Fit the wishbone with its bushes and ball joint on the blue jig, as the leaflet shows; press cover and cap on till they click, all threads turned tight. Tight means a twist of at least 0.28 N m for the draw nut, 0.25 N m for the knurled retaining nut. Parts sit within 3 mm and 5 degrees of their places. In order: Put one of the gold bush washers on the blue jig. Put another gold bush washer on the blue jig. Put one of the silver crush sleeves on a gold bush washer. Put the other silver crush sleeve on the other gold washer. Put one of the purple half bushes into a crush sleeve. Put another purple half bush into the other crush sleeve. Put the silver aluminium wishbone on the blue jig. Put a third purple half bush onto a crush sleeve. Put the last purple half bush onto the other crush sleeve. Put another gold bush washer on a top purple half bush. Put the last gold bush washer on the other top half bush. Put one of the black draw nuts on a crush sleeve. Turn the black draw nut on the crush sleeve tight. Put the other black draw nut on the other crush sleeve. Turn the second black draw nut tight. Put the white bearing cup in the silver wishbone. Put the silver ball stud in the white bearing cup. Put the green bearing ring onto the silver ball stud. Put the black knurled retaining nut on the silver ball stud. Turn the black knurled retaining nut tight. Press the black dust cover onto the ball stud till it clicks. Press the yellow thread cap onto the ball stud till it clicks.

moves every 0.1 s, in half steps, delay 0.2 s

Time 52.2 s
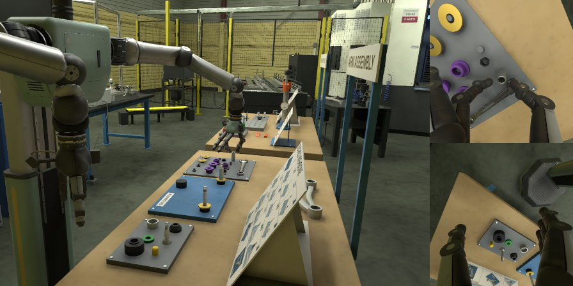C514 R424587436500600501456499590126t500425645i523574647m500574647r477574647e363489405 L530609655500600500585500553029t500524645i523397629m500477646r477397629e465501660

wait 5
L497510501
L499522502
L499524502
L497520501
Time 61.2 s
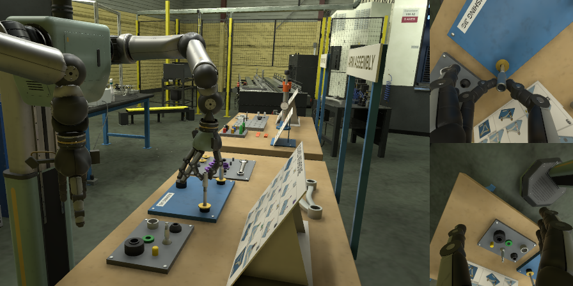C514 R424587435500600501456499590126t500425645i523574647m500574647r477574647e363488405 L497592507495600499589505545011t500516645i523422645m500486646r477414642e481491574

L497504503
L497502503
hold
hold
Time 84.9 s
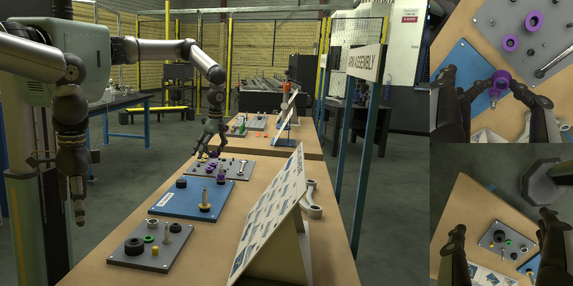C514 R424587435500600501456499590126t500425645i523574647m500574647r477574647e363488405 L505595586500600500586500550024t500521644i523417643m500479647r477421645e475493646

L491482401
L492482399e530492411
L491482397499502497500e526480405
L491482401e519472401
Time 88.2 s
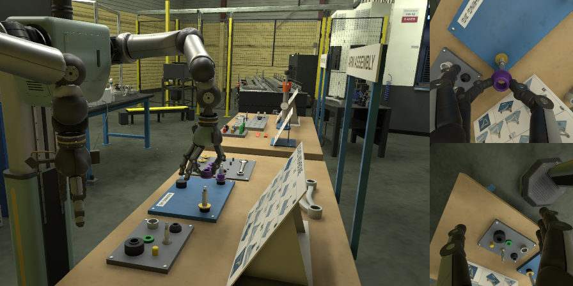C514 R424587435500600501456499590126t500425645i523574647m500574647r477574647e363489405 L498586504500600500589500545024t500521644i523423645m500479647r477423645e479487571

L492544521498500506500
L495542515
L497538509499500502500
L497528503
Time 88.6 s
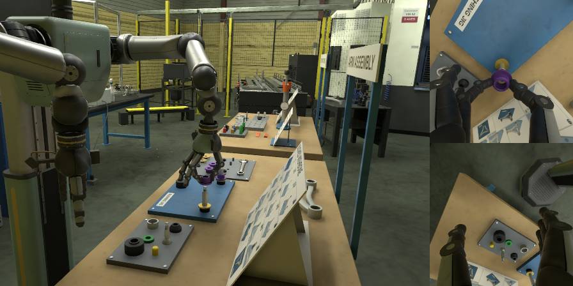C514 R424587435500600501456499590126t500425645i523574647m500574647r477574647e363489405 L497595507497600499589504545024t500521644i523423645m500479647r477423645e480493573

L497516501
L497506501
L499500504
hold
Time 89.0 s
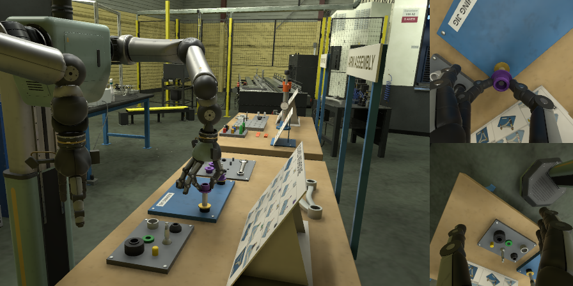C514 R423587435500600501456499590126t500425645i523574647m500574647r477574647e363489405 L497600507496600499589504545024t500521644i523423645m500479647r477423645e480496573

L499498504
hold
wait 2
L497498501
hold
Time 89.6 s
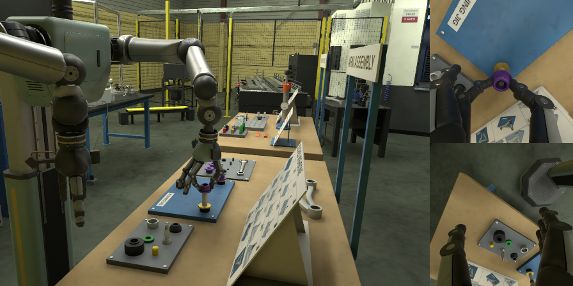C514 R424587435500600501456499590126t500425645i523574647m500574647r477574647e363489405 L497600507496600499589504545024t500521644i523423645m500479647r477423645e480496573

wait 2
L497500503
L497502503
L499504504
L499504502
L497504501
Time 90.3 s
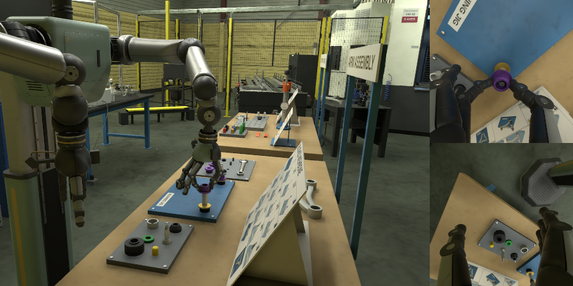C514 R423587435500600501456499590126t500425645i523574647m500574647r477574647e363489405 L497600507496600499589504545024t500521644i523423645m500479647r477423645e480497573

L497504503
L499504504
hold
Lt500487496m500527487
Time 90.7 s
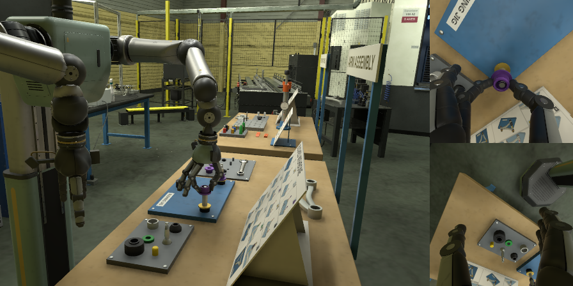C514 R424587435500600501456499590126t500425645i523574647m500574647r477574647e363489405 L497602507496600499589504545024t500521644i523423645m500479647r477423645e480497572

hold
hold
L499510504
L499524504
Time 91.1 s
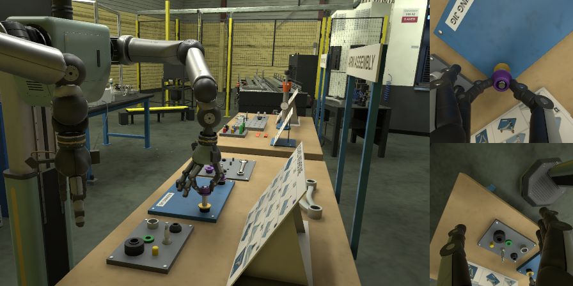C514 R424587435500600501456499590126t500425645i523574647m500574647r477574647e363489405 L497602507496600499589504545024t500521644i523423645m500479647r477423645e480497572

L497532503
L499532502498502499500
L499530504
L499526504500500500500t500490497m500520492e492512487
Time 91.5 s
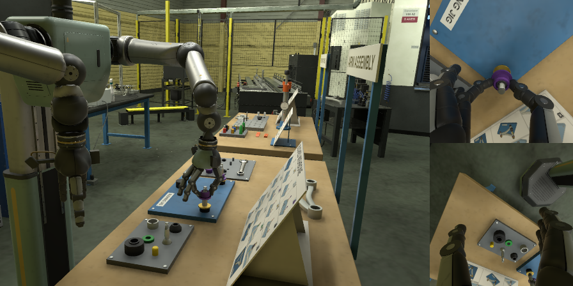C514 R424587435500600501456499590126t500425645i523574647m500574647r477574647e363489405 L497608507496600499589504545024t500522645i523423645m500479647r477423645e480502571

L497514503t500496499m500507498e494506487
Lt500501500m500499500
hold
Lt500501500m500499500
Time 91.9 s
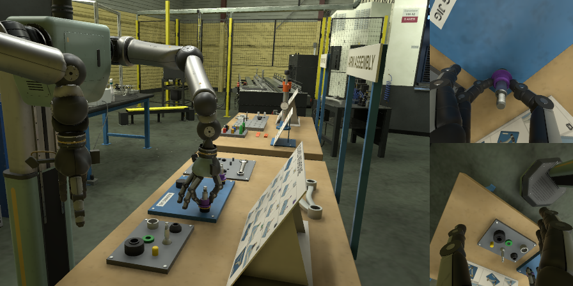C514 R423588435500600501456499590126t500425645i523574647m500574647r477574647e363489405 L497612507496600499589504545025t500522645i523423645m500479647r477423645e479503570

Lt500501500m500499500
Lt500503500i500497499m500497500r500497499
Lt500505500m500496500
Lt500504500i500493497r500493497
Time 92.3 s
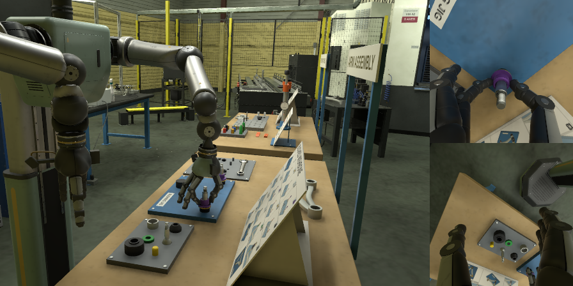C514 R424587435500600501456499590126t500425645i523574647m500574647r477574647e363489405 L497612507496600499589504545029t500524645i523423645m500477647r477423645e479503570

Li500487493r500487492
L499496502i500486492r500486492
L499476502i500487491r500487491
L499452504i500489492r500490492
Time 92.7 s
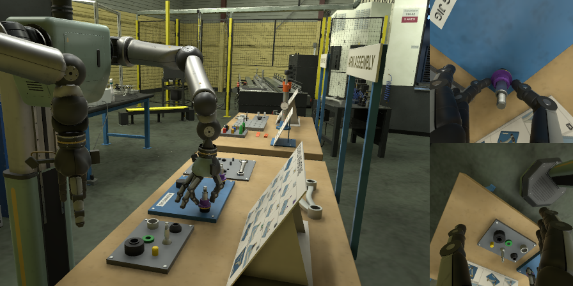C514 R424587435500600501456499590126t500425645i523574647m500574647r477574647e363489405 L497612507496600499589504545036t500528645i523410639m500474647r477410639e479503570

L502428511i500491493r500492494
L507418522
L515426542r500497498
L524448564r500499499
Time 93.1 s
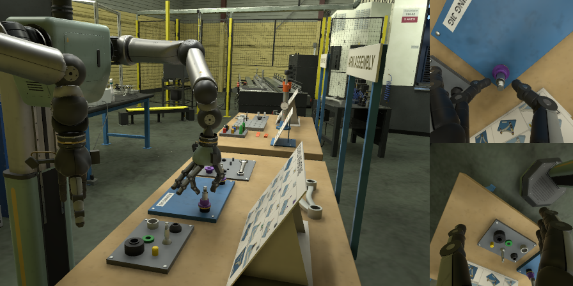C514 R423587435500600501456499590126t500425645i523574647m500574647r477574647e363489405 L498598509496600499590504544036t500528645i523399630m500474647r477398630e481494575

L535470581
L540488593e513482571
L541498598501500498500r500498498e509486569
L540498595
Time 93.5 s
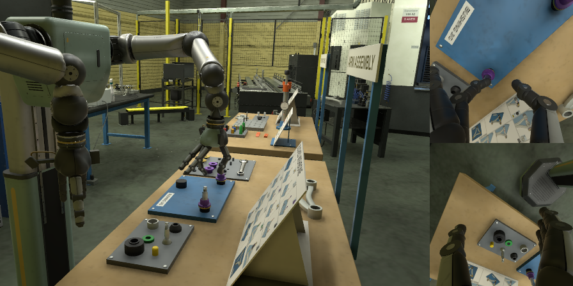C514 R424587435500600501456499590126t500425645i523574647m500574647r477574647e363489405 L505591525496600499590504544036t500528645i523398630m500474647r477399631e484488590

L539498597
L539500597
L541500598
L542500596503500499500
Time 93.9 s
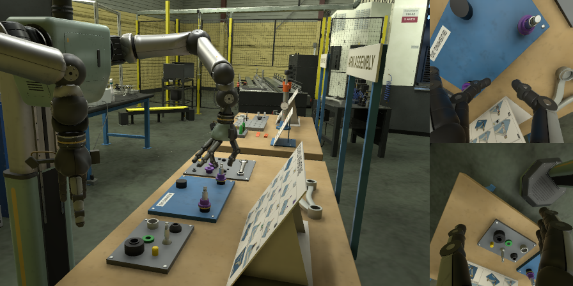C514 R423587435500600501456499590126t500425645i523574647m500574647r477574647e363489405 L515591545498600499590503544036t500528645i523398630m500474647r477399631e485487606

L541500598e494492547
L540500595501500498500
L540498595
L538500595e491514548
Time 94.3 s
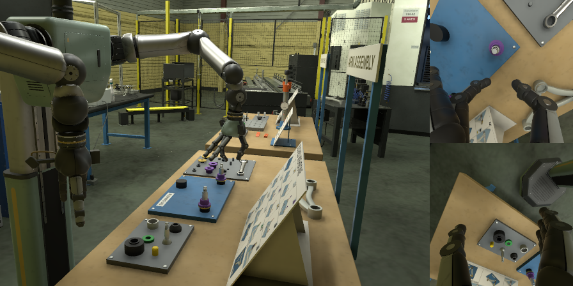C514 R424587435500600501456499590126t500425645i523574647m500574647r477574647e363489405 L525591566499600500590501544036t500528645i523398630m500474647r477399631e484485619

L539500593e492516540
L538500588501500498500e493512531
L529498568
L518500549
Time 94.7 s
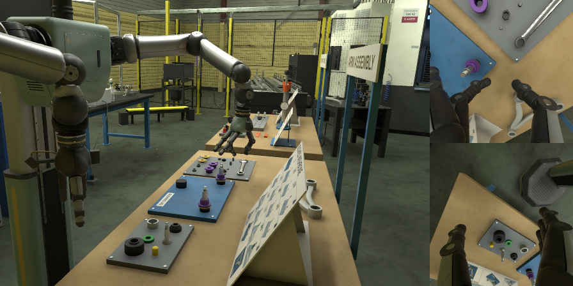C514 R424587436500600501456499590126t500425645i523574647m500574647r477574647e363489405 L534592586499600499590501544036t500528645i523398630m500474647r477399631e482487629

L508500524
L502498507
hold
hold
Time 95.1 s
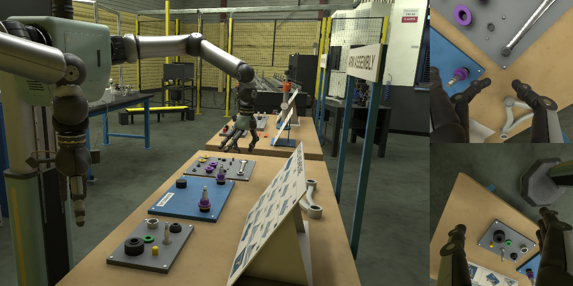C514 R424587436500600501456499590126t500425645i523574647m500574647r477574647e363489405 L537592592500600500590500544037t500528645i523398630m500474647r477399631e481488631

hold
hold
B503501498
B511502493
B523503485
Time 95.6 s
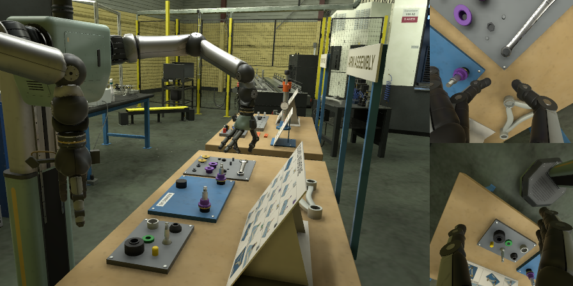C514 R424587435500600501456499590126t500425645i523574647m500574647r477574647e363489405 L537592592500600500590500544037t500528645i523398630m500474647r477399631e481488631

B534503477
B542503472
B545504470
B545504469
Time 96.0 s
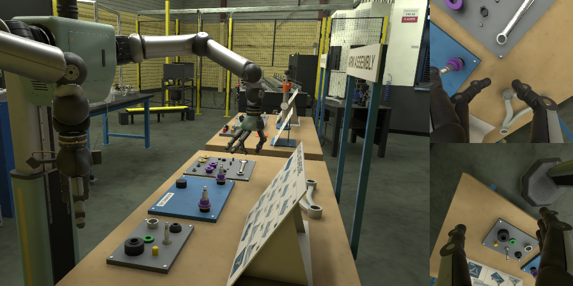C514 R428587430500600500461500592126t500425645i523574647m500574647r477574647e367488402 L549592581500600500592500539037t500528645i523398630m500474647r477399631e499488619

B540503472
B533503477
B522502485
B511501492
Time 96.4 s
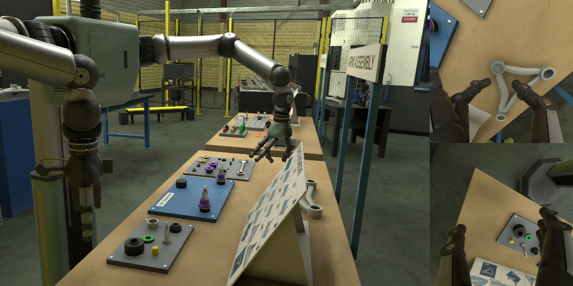C514 R436588420500600501469499595126t500425645i523574647m500574647r477574647e371489398 L570592559499600500595500531037t500528645i523398630m500474647r477399631e521488605

hold
hold
hold
hold
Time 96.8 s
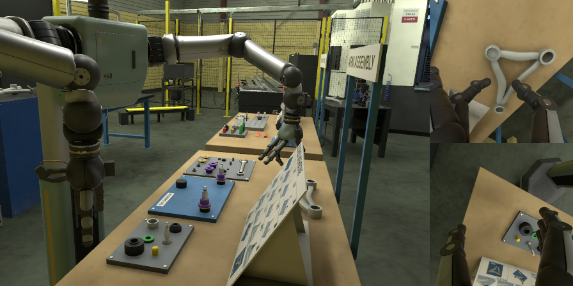C514 R436587418500600501471499596126t500425645i523574647m500574647r477574647e371489397 L573592554500600500596500529037t500528645i523398630m500474647r477399631e524487602

hold
hold
hold
hold
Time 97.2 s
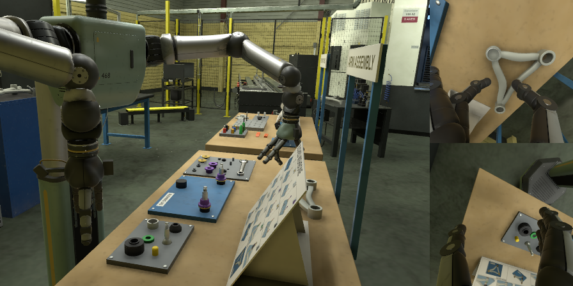C514 R437587418500600501471499596126t500425645i523574647m500574647r477574647e372488397 L574592554500600500596500529037t500528645i523398630m500474647r477399631e525488601

hold
Lt500505502i500502502m500495501r500501500
Lt500519505i500510508m500481504r500509507
Lt500534504i500520514m500465503r500518512
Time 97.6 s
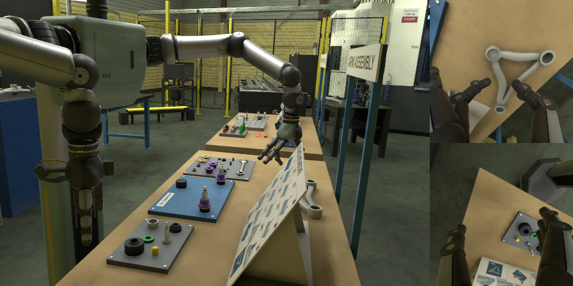C514 R436587418500600501471499596126t500425645i523574647m500574647r477574647e372489397 L573592554500600500596500529037t500528645i523398630m500474647r477399631e524488602

Lt500538499i500524514m500462499r500517510
Lt500532496i500519510m500470496r500511506
Lt500520495m500484496
hold
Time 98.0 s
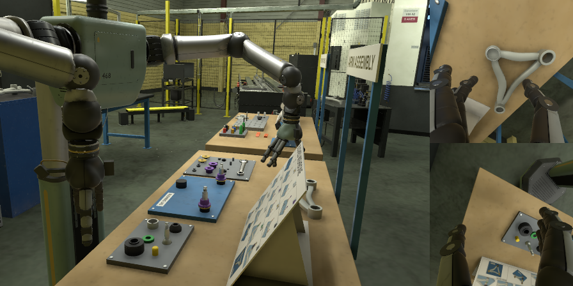C514 R437587418500600501471499596126t500425645i523574647m500574647r477574647e372489397 L574592554500600500596500529106t500561649i523419644m500437650r477421646e525488602

Lt500505498r500496497
L500500500t500502499i500502500m500500499r500501498
L507512488500488500500t500497499i500505500m500504500r500504498
L514528473500472500500t500493500i500508500m500507500r500508498
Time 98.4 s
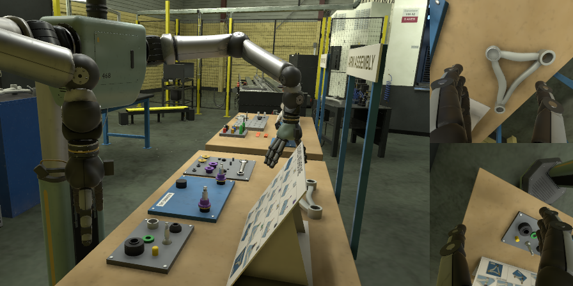C514 R437587418500600501471499596126t500425645i523574647m500574647r477574647e372489397 L573592554500600500596500529126t500574645i523426647m500426647r477426649e525488601

L524544458501458498500t500490500i500510500m500510500r500508498
L530556447501450498500t500490500i500510500m500510500r500509499
L523554460497462501500t500491500i500510500m500510500r500510500
L511542481494482504500t500493500i500510500m500510500r500510500
